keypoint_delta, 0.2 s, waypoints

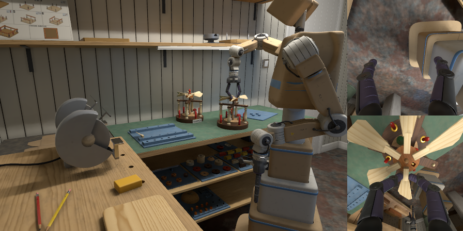R 406 268 1576, 2 100 -7, 97 -3 -24, 10, tips 0 -12 146, 0 14 146. L 353 558 892, 0 100 0, 39 0 92, 126, tips 0 75 146, 0 -74 147. Base. Camera 1263, 0 24 97, 100 1 0

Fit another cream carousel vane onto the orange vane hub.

R500500500489500503511500497t500492500i500505500 L499500499500501501500501501 B499500500
